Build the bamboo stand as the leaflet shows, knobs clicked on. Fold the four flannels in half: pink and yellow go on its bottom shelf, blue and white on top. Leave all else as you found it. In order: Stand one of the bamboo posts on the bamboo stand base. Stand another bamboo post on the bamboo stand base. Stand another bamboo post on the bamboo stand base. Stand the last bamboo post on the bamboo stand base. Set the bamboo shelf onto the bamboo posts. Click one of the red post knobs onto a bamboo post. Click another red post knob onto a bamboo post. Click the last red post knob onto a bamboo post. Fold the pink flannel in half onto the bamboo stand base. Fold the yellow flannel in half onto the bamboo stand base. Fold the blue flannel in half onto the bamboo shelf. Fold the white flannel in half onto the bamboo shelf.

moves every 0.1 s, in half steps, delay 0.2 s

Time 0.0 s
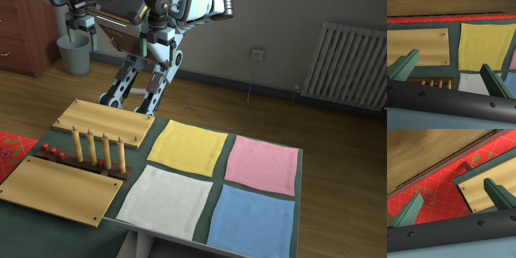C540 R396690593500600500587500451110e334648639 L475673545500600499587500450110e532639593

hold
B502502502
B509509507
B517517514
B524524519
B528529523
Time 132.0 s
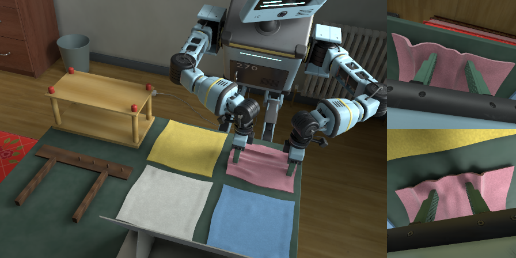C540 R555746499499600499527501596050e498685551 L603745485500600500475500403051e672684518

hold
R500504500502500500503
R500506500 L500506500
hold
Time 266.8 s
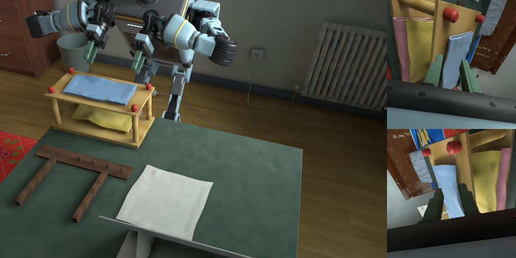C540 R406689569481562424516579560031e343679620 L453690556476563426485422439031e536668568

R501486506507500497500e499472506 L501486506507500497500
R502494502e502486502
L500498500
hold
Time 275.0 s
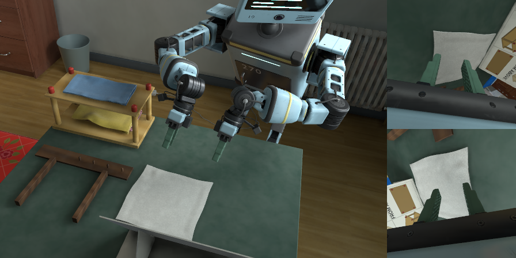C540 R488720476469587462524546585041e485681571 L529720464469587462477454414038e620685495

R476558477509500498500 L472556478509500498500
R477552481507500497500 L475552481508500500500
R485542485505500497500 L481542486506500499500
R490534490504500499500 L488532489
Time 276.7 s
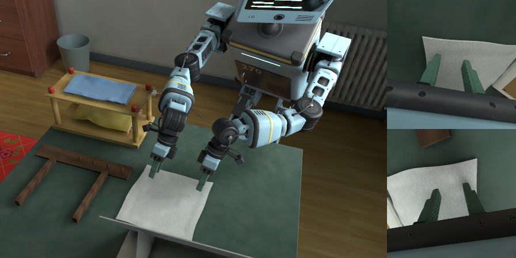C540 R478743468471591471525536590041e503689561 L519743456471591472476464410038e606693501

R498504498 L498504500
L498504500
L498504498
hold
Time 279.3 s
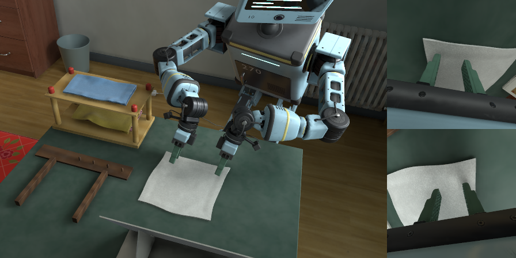C540 R497743489471591470525537590040e480693576 L537743476471591471476464410039e630697493

R525504528 L530508531
R525502528 L528508530
R525502528 L527508528
R523504527 L527508528
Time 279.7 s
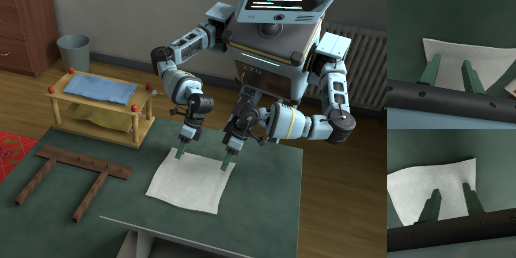C540 R502743496472591471525537590040e478693578 L543743483470591471476464410039e635698493

R521504525 L525508528
R521502525 L523508525e515498499
R520502523 L524508523e519496498
R518504522 L524508523
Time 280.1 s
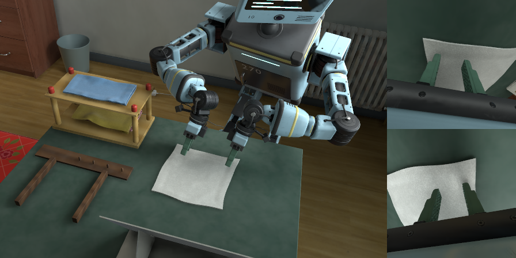C540 R506743500472591471525537590040e477694579 L546743487470591471476464410039e638698493

R518504520 L522508523
R517502518 L520508521
R513502517 L519508518
R508502510
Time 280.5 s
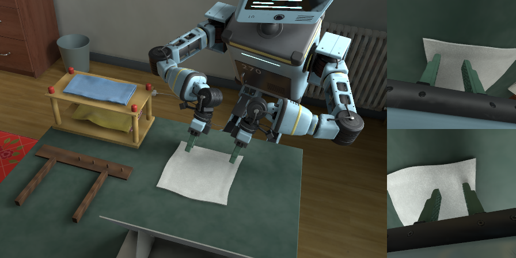C540 R510743504472591471525537590040e476694580 L550743491470591471476464410039e641698492

R503502505
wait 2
R500498500 L504504503
R500494498 L504500501
R497488493 L503492496503500496500
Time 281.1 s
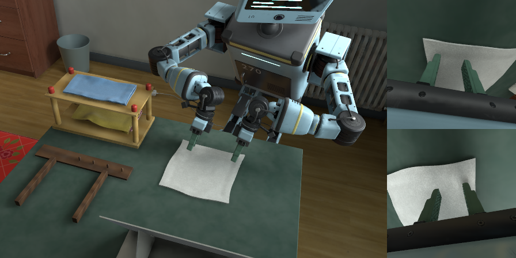C540 R511743506472591471525536590040e476695580 L551743492470591471476464410039e642698492

R494484491503500496503 L500486492503500495503
R487488485508498493500 L495488483506500491500
R479496481511498488503 L493496476511498488504
R474500478512498484500 L491502474513498484500
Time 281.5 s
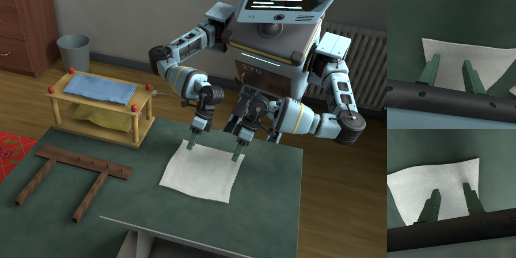C540 R510740504473592473525534591044e476693579 L551741491473592473475466409043e640696492

R472502478513496484504 L491502474512498482503
R474502478513496484500 L492502472512498482500
R474502476513498484500 L494504470513498484500
R475504474513498486500 L492504470513498486500
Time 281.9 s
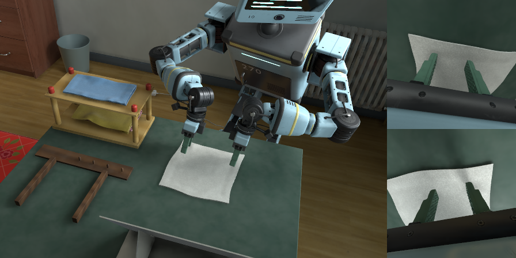C540 R504740499484597482526522594051e478693578 L549741486485597482473479406050e633695492

R479506471515498489500 L490504467515498489500
R486508469516500493500 L490508467516498491500
R490508467515500495500 L490510467515500495503
R493508474511500496500 L493508474511500496500
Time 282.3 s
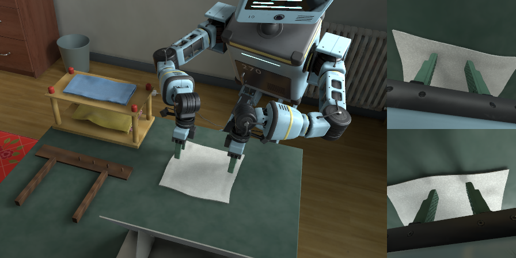C540 R499741493494600493527509596051e486692571 L548742479494600494473493404050e626694494

R495506485506500499500 L495506483507500497500
R497502493504500501500
R498500498
L500500498
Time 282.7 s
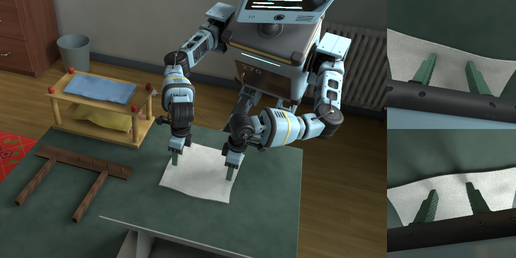C540 R498743488496600501527500596051e495690565 L546744474497600502473501404053e621694495

hold
hold
hold
R500502500 L500502500
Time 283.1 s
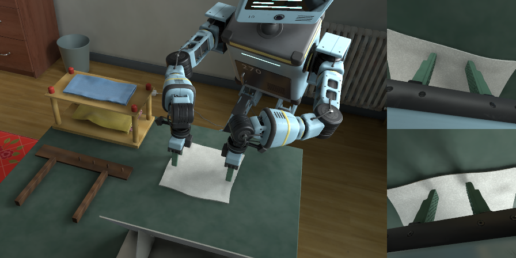C540 R498743488496600501527500596051e495690565 L546744474497600502473501404053e622694495

R500506500 L498504500
R498510500498500500500 L498506498500498500500
R498510500 L496506497
R498508500 L498506500500500502500
R500508500 L498506500
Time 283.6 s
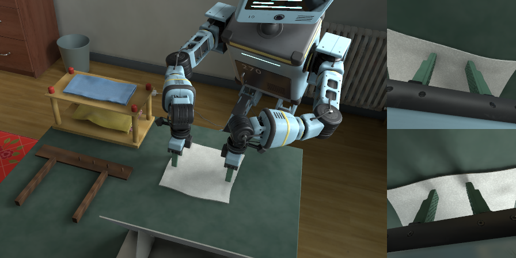C540 R498744488496600500527501596051e494691565 L546745473497600502474501404053e621694495

hold
L500500500500500500497
L500500500500500500508
hold
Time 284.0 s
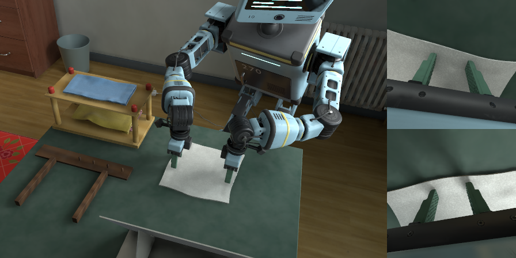C540 R498745488496600500527501596051e494692565 L546745474496600501473500404053e621695495

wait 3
R500502500 L500502500
R500504500 L500504500
R500506500 L500506500
L500508500
R500506500500502500490 L498508500500500500490
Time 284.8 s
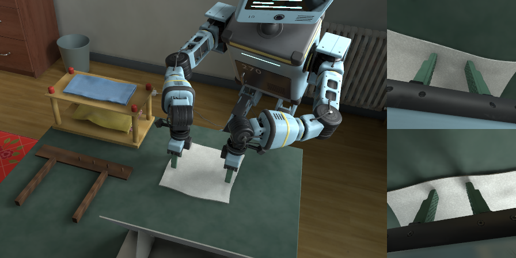C540 R498746488496600500527501596051e495692565 L546746474496600501473500404051e621695495

L500506500500500500490
L500506500500500500492
R500508500 L500508500
hold
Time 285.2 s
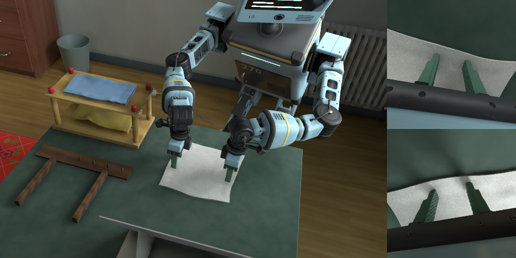C540 R498746488496600500527501596051e494692565 L546746474496600501473500404039e621695495

hold
R500506500500500500494
hold
R500508500500500500490 L500508498500500500490
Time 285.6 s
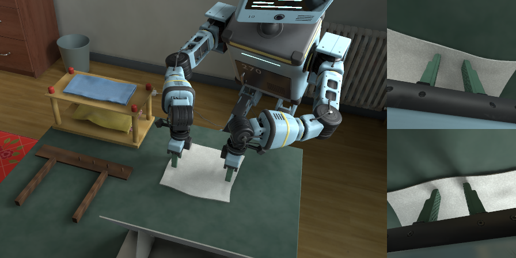C540 R498746488496600500527501596039e494692565 L546746474496600501473500404039e621695495

R500508500500500498490 L500508498500500500490
R498508498500500498495 L500508498500500500490
L500508498500500500495
hold
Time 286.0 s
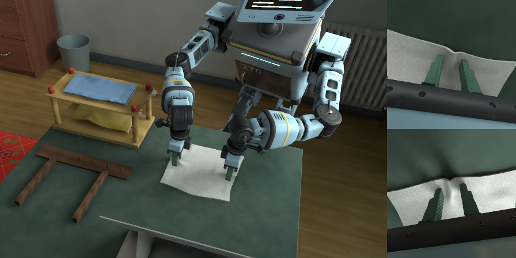C540 R498746488497600500527501596027e494692565 L546746474496600501473500404029e621695495

hold
R500506500500500500490 L498510498500500500490
R500508500500500500490 L498508498500500500490
R498508500500500500494 L500508500500500498494
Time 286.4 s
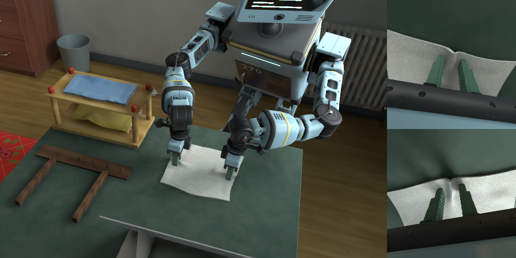C540 R498746488497600500527501596018e494692565 L546746474495600501473500404018e621695495

hold
hold
hold
R500508500502500500493 L500508500500500500493
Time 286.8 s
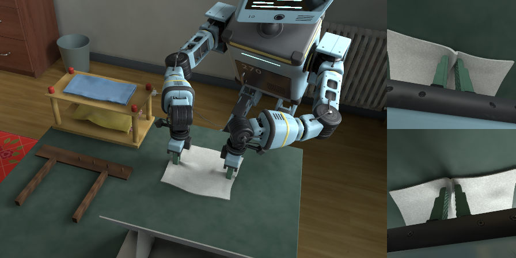C540 R498746488497600500527501596014e494692565 L546746474496600501473500404013e621695495

R500508500502500500493 L500508500500500500493
R500508498500500500500
hold
hold
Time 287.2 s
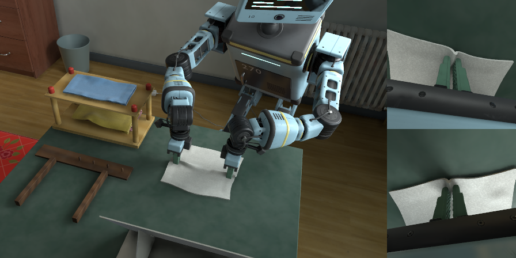C540 R498746488496600500527501596007e494692565 L546746474496600501473500404007e621695495

hold
hold
hold
R500506500
hold
R500508500
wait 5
